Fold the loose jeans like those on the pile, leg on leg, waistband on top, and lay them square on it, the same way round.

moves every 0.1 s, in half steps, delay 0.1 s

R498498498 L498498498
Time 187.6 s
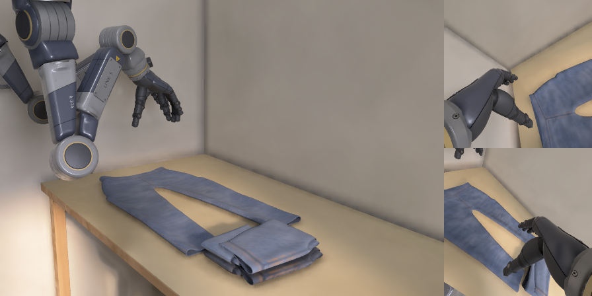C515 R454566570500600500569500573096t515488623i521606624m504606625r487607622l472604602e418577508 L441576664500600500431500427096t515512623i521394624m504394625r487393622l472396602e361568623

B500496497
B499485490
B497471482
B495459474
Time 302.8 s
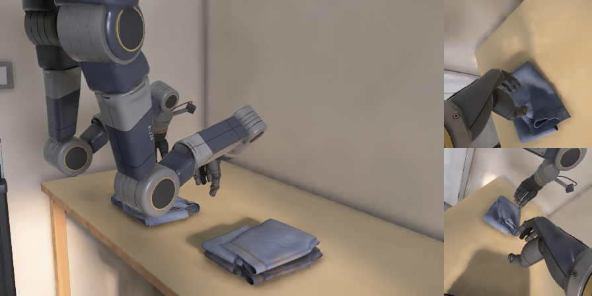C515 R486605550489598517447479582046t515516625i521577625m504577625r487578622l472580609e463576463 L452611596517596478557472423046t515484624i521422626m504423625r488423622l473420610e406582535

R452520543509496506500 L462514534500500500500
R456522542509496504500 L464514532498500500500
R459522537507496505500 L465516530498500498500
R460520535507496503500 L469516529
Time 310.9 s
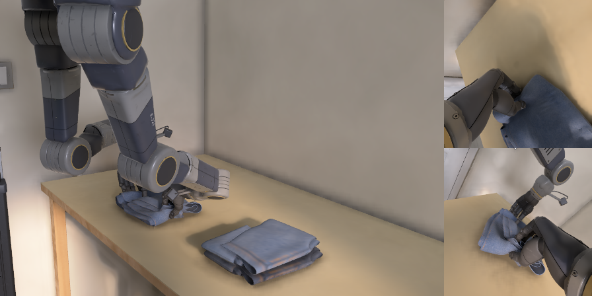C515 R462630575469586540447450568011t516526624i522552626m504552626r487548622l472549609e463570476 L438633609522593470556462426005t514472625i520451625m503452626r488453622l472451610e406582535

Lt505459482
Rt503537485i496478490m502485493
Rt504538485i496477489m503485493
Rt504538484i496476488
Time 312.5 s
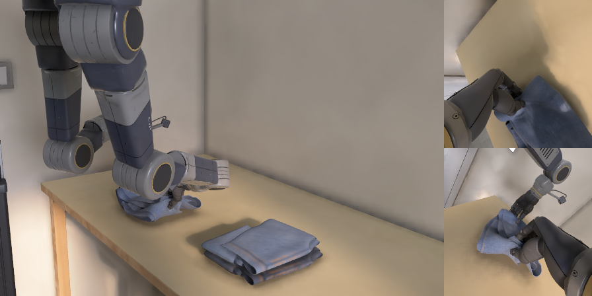C515 R462622574469587540448450569008t515529624i522552626m501552628r487549623l472549609e461573472 L438624609528589464553454429004t514471625i521451625m503452626r487453622l472451609e406581537

R501474496502502500500 L500474498495500495500
R501476496502502502500 L501474496495500495500
R501478496502500502500 L499474496495500497500
R503480493502500502500 L500478498495500497500
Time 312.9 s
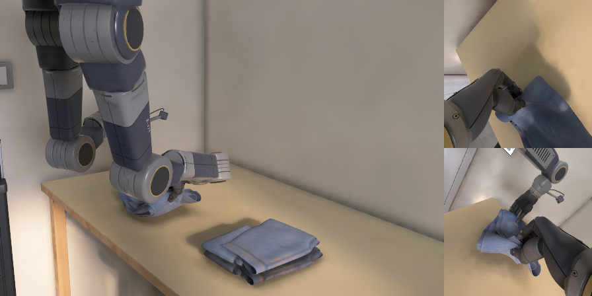C515 R462618574469586541449449569008t515529624i522552626m501552628r487549623l472549609e461574470 L438619609530587461552450431004t514471625i521451625m503452626r487453622l472451609e407581540

R503484493502500502500 L500480498495500497500
R501486496502500502500 L500482498495500497500
R500486498 L500486498
hold
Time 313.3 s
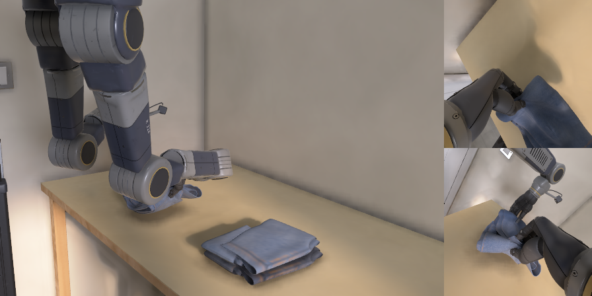C515 R463615574468585542449447568008t515529624i522552626m501552628r487549623l472549609e460574469 L439616608532585458551447432004t514471625i521451625m503452626r487453622l472451609e408581542

L499496496
R499498496
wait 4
R501496496 L500498498
R504492489500502500500 L507492492500502500500
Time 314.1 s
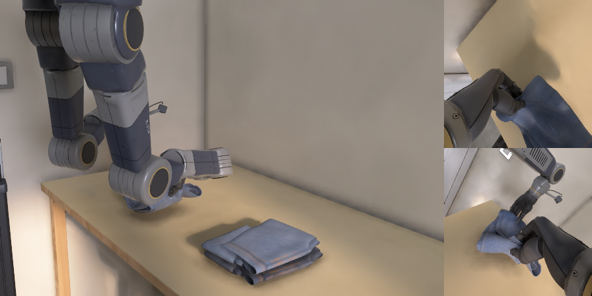C515 R463615573468585542449447568008t515529624i522552626m501552628r487549623l472549609e460574469 L439615608532585458551447432004t514471625i521451625m503452626r487453622l472451609e408581542

R507486482500506500500 L514484487500504500500
R507482476500508500500 L517480482500506500500
R509480474500508500500 L518478480500508502500
R510478471500508500500 L520476479502510502500
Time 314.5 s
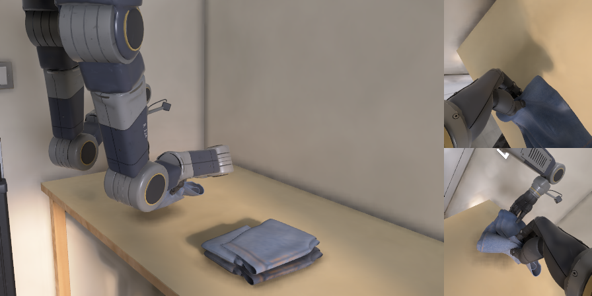C515 R465612569471585543452448571008t515529624i522552626m501552628r487549623l472549609e459577464 L442612605529585457548448430004t514471625i521451625m503452626r487453622l472451609e408581542

R510476469500508500500 L524476479502510500500
R512476467500510500500 L526476476500510500500
R513476467500512500500 L530476475500512500500
R515478464500514500500 L531478473502514500500
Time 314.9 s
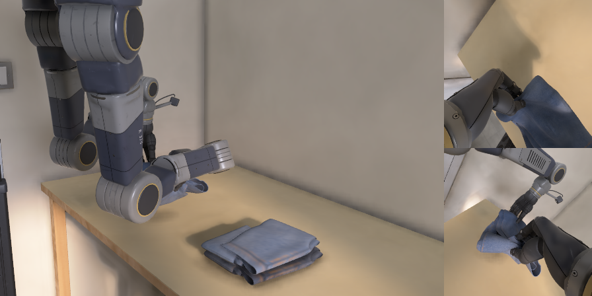C515 R468606562475585546459448575008t515529624i522552626m501552628r487549623l472549609e456579456 L449607600525586455541449425004t514471625i521451625m503452626r487453622l472451609e409581542

R514480460500514500500 L535480470502514502500
R514486458500516500500 L537484470502514502500
R514490458500518500500 L538488468500516500500
R513492456498518500500 L542490467500520500500
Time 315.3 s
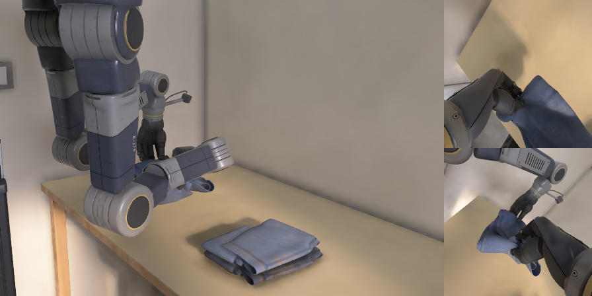C515 R471604555480585548467448579008t515529624i522552626m501552628r487549623l472549609e453581446 L457604594519587454534450420004t515471625i521451625m503452626r487453622l472451609e410581543

R515492456498520498500 L546490466502520500500
R515492456500522498500 L550492465502522500500
R515492454500522500500 L551492463502524500500
R515494454498524500500 L553492460502524500500
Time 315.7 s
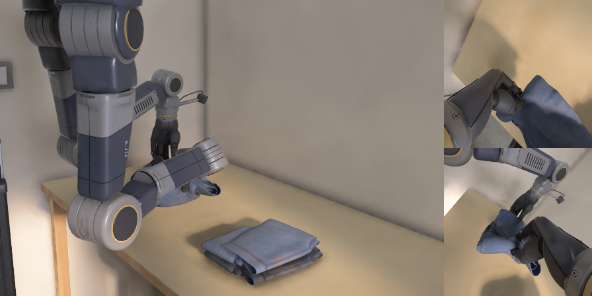C515 R475602545488586550480449584008t514529624i522551626m501553628r487549623l472549609e450582433 L467603586511587453520451415004t515471625i521451625m503452626r487453622l472451609e412580545

R517494454498526500500 L555492460500524500500
R515494454500526500500 L557492460500526500500
R515494456500528500500i496477489 L558492457502528498500
R515494456500528500500 L560494455502528498500t504460482e525492521
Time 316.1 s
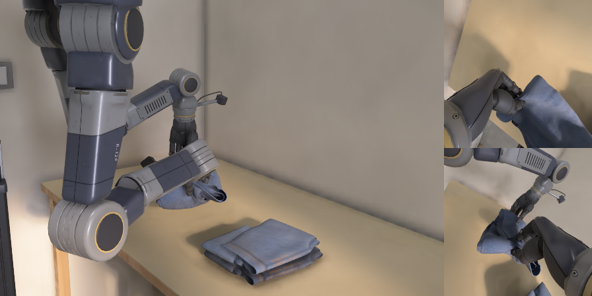C515 R480601536499586551498449586008t514529624i522552626m501553628r487549623l472549609e447580420 L480601578501588452502452412004t515471625i521451625m503452626r487453622l472451609e417579548

R516496458500528500500 L562494454502528500500
R518496459500528500500 L560496455500528500500
R518496459500528500500 L560496453500526500500
R519498461498528498500 L560496453500526498500
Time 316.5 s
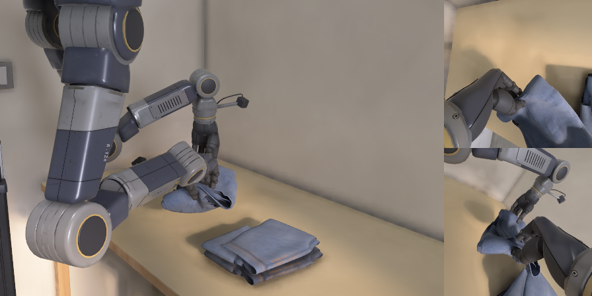C515 R484600527509586550516449585008t513529624i522551626m501553628r487549623l472549609e442576410 L494601568490588454484453413004t516471625i521451625m503452626r487453622l472451609e425576552

R519498463498526498500 L559496451500526498500
R519498463500526500500 L557498451500526498500
R519500465500526500500 L555498452500526498500
R520500467500526500500 L556498454500524500500
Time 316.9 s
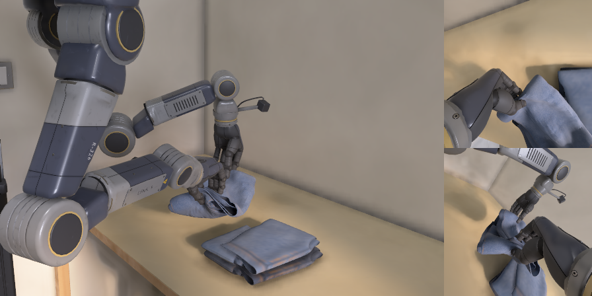C515 R489600519519586546533450580008t513529624i522551626m501553628r487549623l472549609e434573406 L507601557482588456467453419004t516470625i521450625m503452626r487453622l472451609e434572554

R520498469500526500500 L556498454500524500500
R521498471500524500500 L554498454500524498500t503460482
R519500474500524500500 L551498453500524498500
R519500476500522500500 L548498455500522498500i497522489
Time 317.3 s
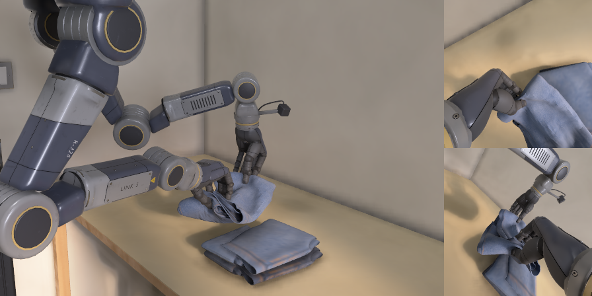C515 R495600512529586541549450571008t513529624i522551626m501553628r487549623l472549609e423570409 L520601545473588461450452427004t517470625i521450626m503452626r487453622l472451609e445567553

R520500477500520500500 L546498458500520498500e542470495
R520500479500520500500 L543500460500518500500i497522489
R518500480500518500500 L539500461500518500500
R516500480500516500500 L535498462500516498500
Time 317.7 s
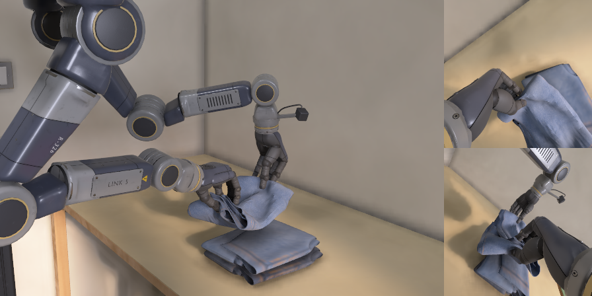C515 R500601508534586538557450565008t513529624i522551626m501553628r487549623l472549609e415568414 L529601538468588465442452434004t517470625i522450626m503452626r487453622l472451609e454560551

R516500480500514500500 L532498467500514498500
R515502483500512500500 L530500469500512498500
R515504483500512500500 L527502472500510498500
R513508485500510500500t507539483 L521508475498508500500
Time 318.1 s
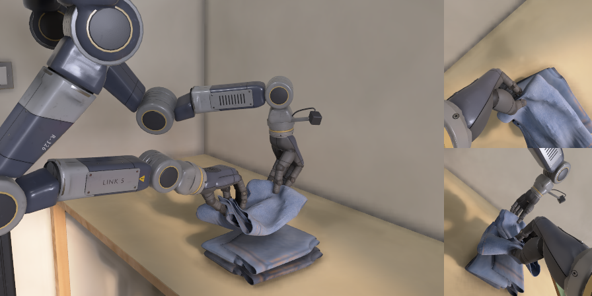C515 R505602503537586534564450558008t512529624i522551626m501553628r487549623l472549609e411567418 L537602530465588468435452441004t518470625i522450626m503452626r487453622l472451609e460555547

R509514486500508500500 L518514478498508502500
R510516488500508500500 L517514482498506502500
R508514490500506500500 L513514485496504503500
R503508493 L506508491
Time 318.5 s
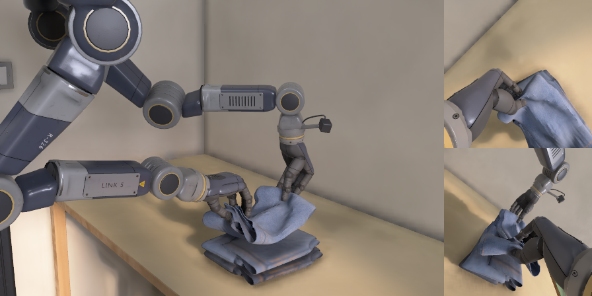C515 R507605501539586532567450555008t512529624i522551626m501553628r487550623l472549609e410566420 L540605527461586468434450445003t518470625i522450626m503452626r487453622l472451609e464551543

L502500498
hold
hold
hold
hold
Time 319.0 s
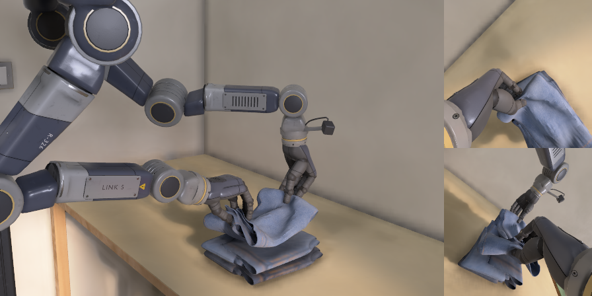C515 R507605501539586532567450555008t512529624i522551626m501553628r487550623l472549609e411566420 L540606526461586468434449445003t518470625i522450626m503452626r487453622l472451609e465551543

L496498501
L496498503
L496498503
hold
hold
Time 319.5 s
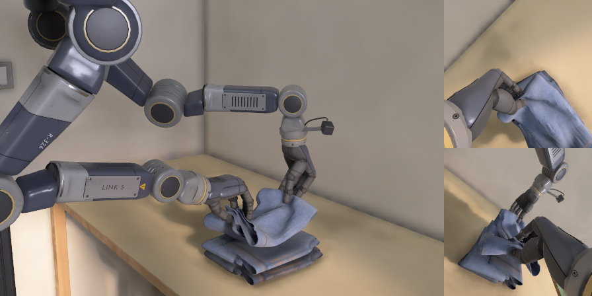C515 R507605501539586532567450555008t512529624i522551626m501553628r487550623l472549609e411567420 L540606527461586468434449445003t518470625i522450626m503452626r487453622l472451609e464551543

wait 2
R498500500
L498500500
R498502498 L498502500
R498502498e500508500 L498502498e502504502
R498504498e500510502 L498502498e503506504
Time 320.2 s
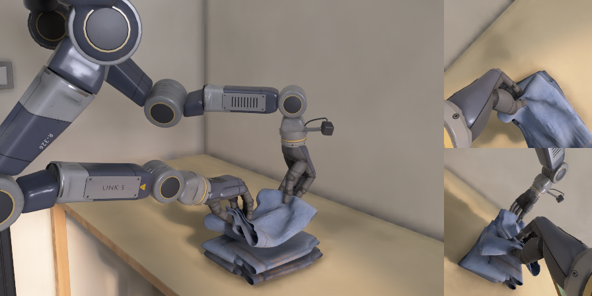C515 R507606501539586532566450555008t512529624i522551626m501553628r487550623l472549609e411567420 L540606527461586468434449445003t518470625i522450626m503452626r487453622l472451609e464552543

R498504498e500508502 L498502500e502506502
R498504500e500506502 L498504502e502504500
R498506500e500508502 L498506500e502506500
R498506498e500510502 L498506500e502506500
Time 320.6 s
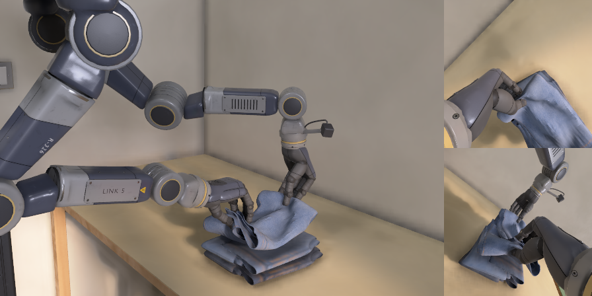C515 R507607501539586532566450555008t512529624i522551626m501553628r487550623l472549609e411569420 L540608527461586468434449445003t518470625i522450626m503452626r487453622l472451609e465553544

R498506498e500510502 L498506500e502508500
R496506501e500510502 L498506500e500508500
R498508500e500510502 L498508498e500508500
R498508498e500510502 L496508501e500508500
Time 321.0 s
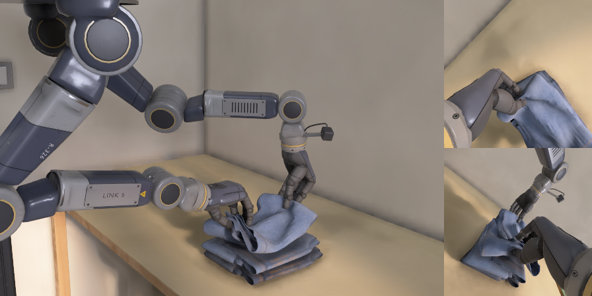C515 R507609501539586532567450555008t512529624i522551626m501553628r487550623l472549609e411571420 L540609527461586468434450445003t518470625i522450626m503452626r487453622l472451609e465555544

R498508498e500510502 L496508501e500508500
R498508500e500510502 L498508500e502508500
R498508500e500512502 L498508500e502508500
R498508498e500510502 L498508500e502508500
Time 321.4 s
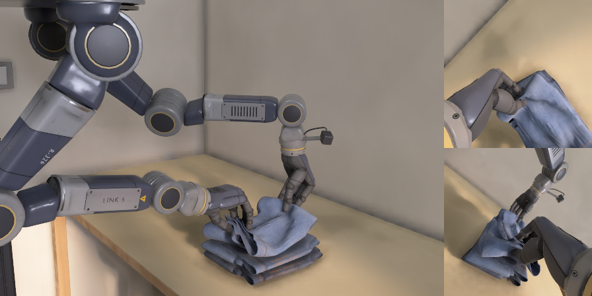C515 R507611501539586532567450555008t512529624i522551626m501553628r487550623l472549609e411573420 L540612527461586468434449445003t518470625i522450626m503452626r487453622l472451609e465557544

R498508498e500510502 L498508500e500508500
R498508500e500510502 L498508500e502508500
R498508500e500510502 L498508500e500508500
R498508500e500510502 L498506498e500508500
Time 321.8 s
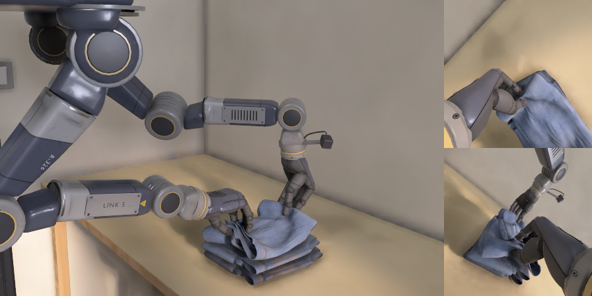C515 R507614501539586532566450555008t512529624i522551626m501553628r487550623l472549609e411575420 L540614527461586468434449445003t518470625i522450626m503452626r487453622l472451609e465559544

R498508500e500508502 L498506498e500506500
R498506500e500508502 L498506500e500506500
R498506500e500506502 L498504500e500506500
R498506500e500506502 L498504500e500504500
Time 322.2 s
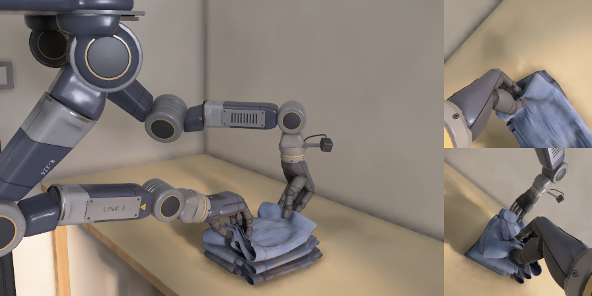C515 R507615501539586532567450555008t512529624i522551626m501553628r487550623l472549609e411577420 L540616527461586468434450445003t518470625i522450626m503452626r487453622l472451609e465561544

R498506500e500506502 Le500504500
L498502500
R500504500 L498502500
R498498500 L498498500
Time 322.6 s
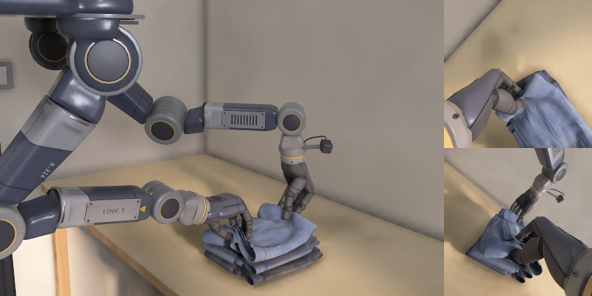C515 R507616501539586532567449555008t512529624i522551626m501553628r487550623l472549609e411578420 L540616527461586468434449445003t518470625i522450626m503452626r487453622l472451609e465562543

R498498500
hold
hold
hold
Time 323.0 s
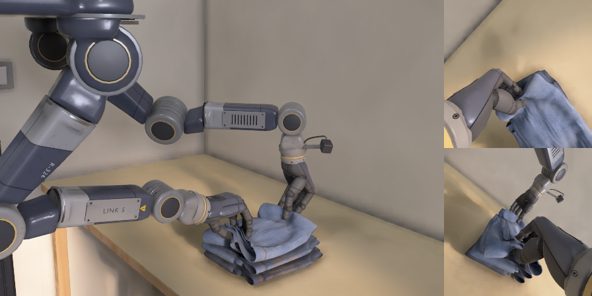C515 R507615501539586532567450555008t512529624i522551626m501553628r487550623l472549609e411577420 L540616527461586468434449445003t518470625i522450626m503452626r487453622l472451609e465562544

Rt507537485i497479490m504485492r501498499 Lt502462484i497521490m502510494r500499500l500499500
R498500500498500502500t505526492i498492497m503493495r500505499l499506501 L498498500502500498500t500474491i499508497m501501497r499493501l499494500
R498498500t503506499i499508500m500510499r500514499l499515501 Lt498495498i500492500m501489501r500487501l499487501
R498498500496500503500t502496500i499516500m498513498r500515499l500520500 L498498500502500498500t497506500i499483500m500478502r499477502l500481500
R498496498496500503500t503494500i500517500m500513499r501512499 L498496500502500498500t497509500i499484500m501483499r501485499l501486500
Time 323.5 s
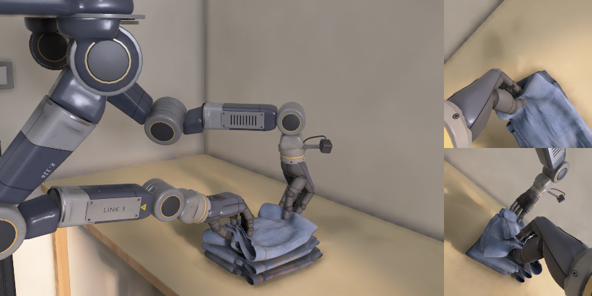C515 R507615501538587531567451556014t513530624i521557627m503561628r487559622l471560610e411578421 L540616527462587468433451444009t517468624i522443627m503444627r487443622l471441610e464562544

R498496500499500504500t502493500i500514498m500509497r501508499l501508499 L498496500502500498500t498509500i499486498m501489498l501493499
R498496500498500502500i500506499m500504498 L498498500502500498500t500504500i500495499m500498498r501498499l501496499
R498496500498500502500t501498499i500500499m500500499r500502500 L498498500502500498500t500501500i500500499r500499500
Lt500499500
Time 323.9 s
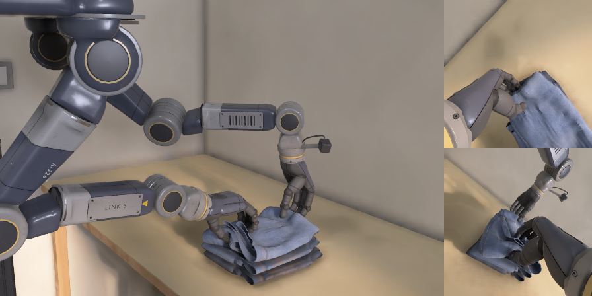C515 R507615501535589529568454557034t515523624i521572625m504571625r488570621l472571609e411578421 L540616527464588470432453444032t515477625i521429625m504430625r488431622l472430609e464563544

Ri500498500 Li500502500m500501500
Rt501501500m500499500
hold
Rt500502500
hold
Rt500502500
Rt500502501
Rt500502501
hold
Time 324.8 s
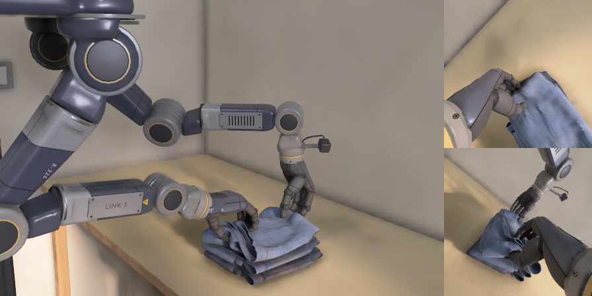C515 R506615501535589529569454557030t515524625i521569625m504569625r488570621l472571609e411578421 L540616527464588470432453444030t515476625i521431625m504431625r488430622l473429609e464563544

R496498501t500502500
hold
hold
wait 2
R495498497498500500500 L500498502502500498500
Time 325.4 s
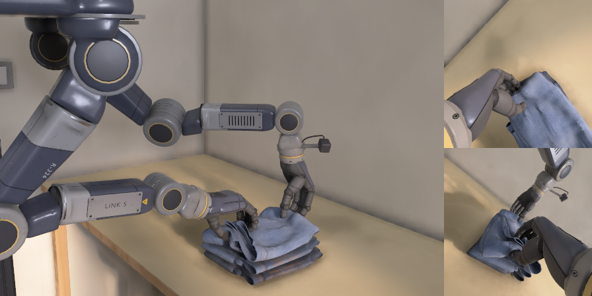C515 R506615501535589529569455557030t515525625i521569625m504569625r488570621l472571609e411578421 L541616527464588470432453444030t515476625i521431625m504431625r488430622l473429609e464563544

R492498493496500503500 L503498504503502495500
R491496494495500505500 L506498507505502493500
R490494492495500505500 L508498507507500492500
R490494490495500505500t500500499 L508496509507500492500
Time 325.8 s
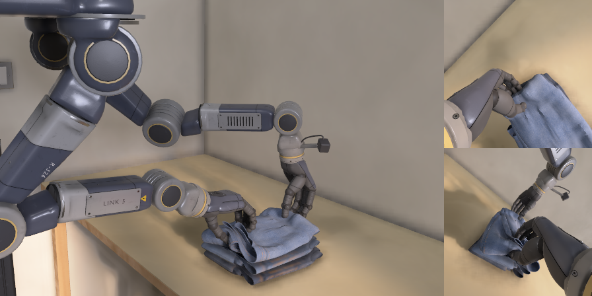C515 R505614499532591526570459558029t515525625i521569625m504569625r488570621l472571609e410577421 L542615529468591473430458442030t515476625i521431625m504431625r488430622l473429609e463564544

R488496490495500507500 L508496509507500492500
R486494491493500508500t500499500 L510496510507500492500
R483494489493500508500 L512496510506500491500
R483496487493500508500 L513496512508500490500
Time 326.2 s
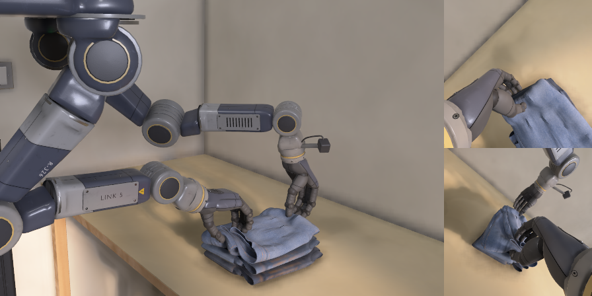C515 R502613497527594522572465560030t515524624i521569625m504569625r488570621l472571609e409576421 L545615531473594478427465441030t515476625i521431625m504431625r488430622l473429609e463564545

R483498487493500508500 L513496514508500490500
R483496487493500508500 L517496515508500490500
R481496488494500509500 L515496513508500490500
R483496487493500508500 L515496511508500490500
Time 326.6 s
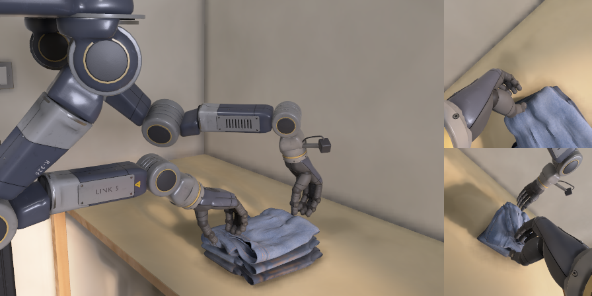C515 R498613494521596517574473561030t515524624i521569625m504570625r488570621l472571609e407575421 L549614534480597484425474439030t515476625i521431625m504431625r488430622l473429609e463564545

R485494489493500508500 L510496510506500491500
R488490492493500508500 L508490509505500493500
R491486494493500508500 L506484507505500495500
R493480495495500505500 L504476507505500495500
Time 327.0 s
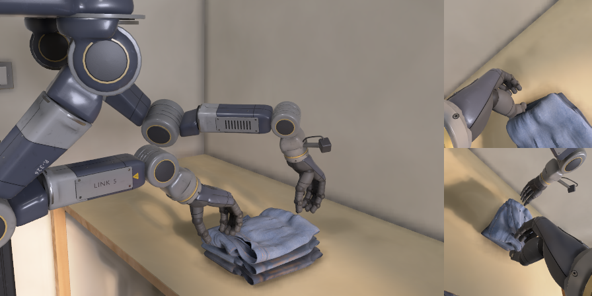C515 R495611492515598512575480563030t515524624i521569625m504569625r488570621l472571609e407575421 L552613536485598488424481438030t515476625i521431625m504431625r488430622l473429609e462564546

R493478497497500505500 L501472506503500495500
R493474497497500505500 L501470504503500495500
R495474497496500503500 L501468504503500495500
R496476499496500503500 L498470502
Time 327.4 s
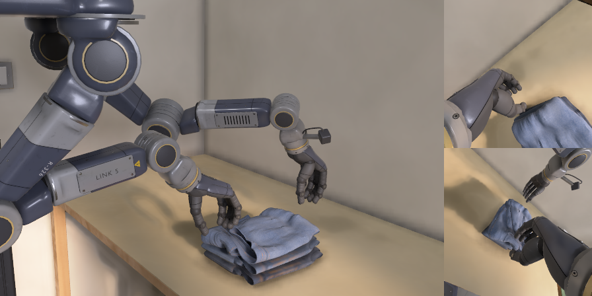C515 R494606491512599510576484563030t515524624i521569625m504569625r488570621l472571609e409577423 L553606538489599491423486437030t515476625i521431625m504431625r488430622l473429609e462563547

R496480499 L498474500
R498488498498500502500 L498484500
hold
hold
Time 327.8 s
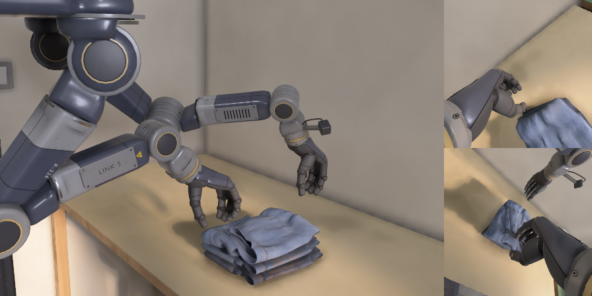C515 R494603491511599508576487563030t515524624i521569625m504569625r488570621l472571609e411578424 L553603538489599491423486437030t515476625i521431625m504431625r488430622l473429609e463563548

hold
L489486498502500498500t500508500i500492500m500491500r500491500l500492500
L481472498t500517500i500483500m500484500r500487500l500483500
L473464497502500498500t500524500i500477501m500481501r500480500l500480499
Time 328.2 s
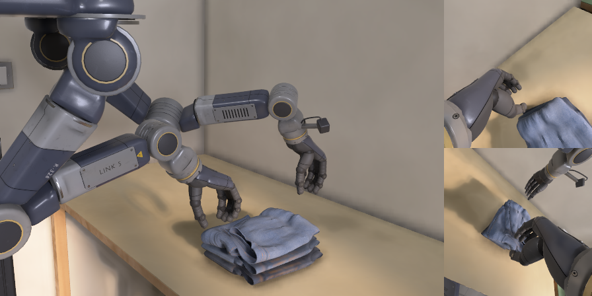C515 R494603491511599508576486563030t515524624i521569625m504569625r488570621l472571609e411578424 L550599538490599492423487437053t515487625i521418625m504419626r488420622l472415609e462564548

L469460498504500497500t501523500i500475500m500475500r500479500l500481495
L464460495504500497500t501519498i500483499m500478499r500477500l500487495
L460460494502500498500t500512498i500491498l500492496e487508515
L456462495502502498500i500495498r500492499l499493496
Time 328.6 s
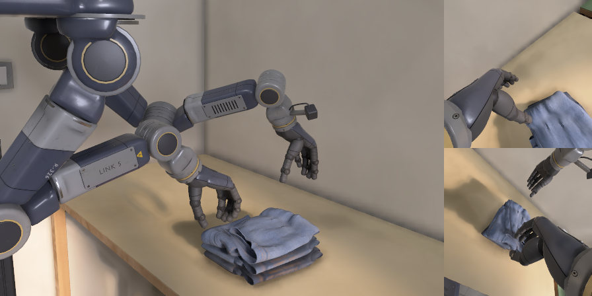C515 R494603491511599508576486563030t515524624i521569625m504569625r488570621l472571609e411578424 L543590537493600494423491437096t515511623i521397625m504394625r488394622l473399604e459566551

L452466494504502497500i500497499
L447470493504500497500t500501500
L443472491504500497500l499496498
L443474489504502497500
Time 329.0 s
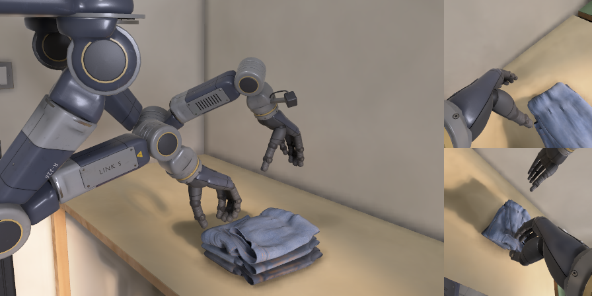C515 R494603491511599508576487563030t515524624i521569625m504569625r488570621l472571609e411578423 L532585535496600496422494437096t515512623i521394624m504394625r488393621l472399604e454571553

L441476490504502497500
L441480492504502497500
L443484491504504497500
L447488491502502498500
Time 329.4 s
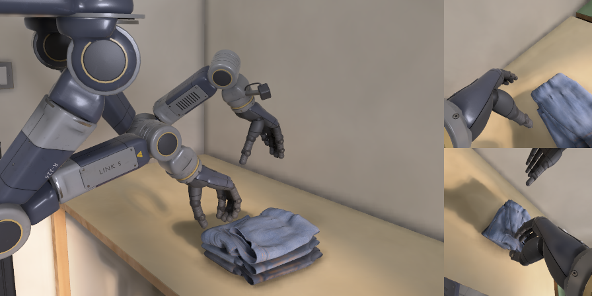C515 R494603491511599508576487563030t515524624i521569625m504569625r488570621l472571609e411578424 L520580533499600499421498439096t515512623i521394624m504394625r488393621l472395602e448575553

L451492490502502498500e480514504
L457496491
L464498493502502500500
L478498494
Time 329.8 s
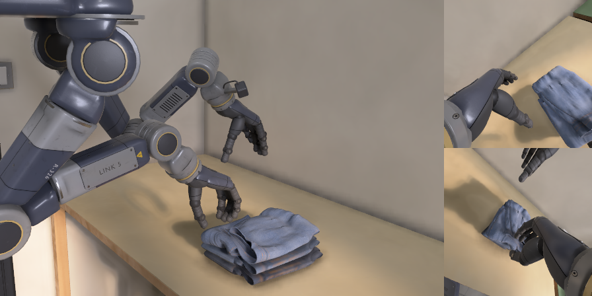C515 R494603491511599508576487563030t515524624i521569625m504569625r488570621l472571609e411579424 L510579531500600500420500440096t515512623i521394624m504394625r488393621l472395602e443578553

L491498498500500500500
hold
hold
R508500507498500502500t500496500i500504500m500504500r500504500l500505500
R515498513497500505500t500493500i500507500m500507500r500507500l500508500
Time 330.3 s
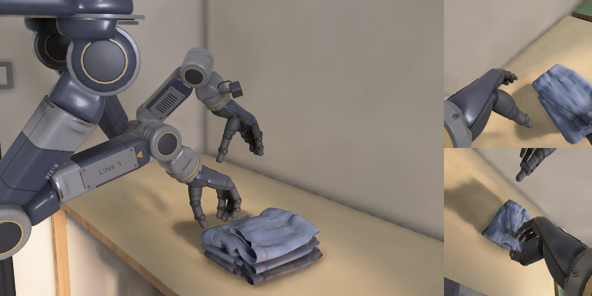C515 R494603491510599508576487563030t515524624i521569625m504569625r488570621l472572609e413580424 L510579531500600500420500440096t515512623i521394624m504394625r488393621l472395602e443579553

R517498515493500508500
R517502513492500510500t500496500m500504500r500504500
R515508511494500509500
R510514508495500507500
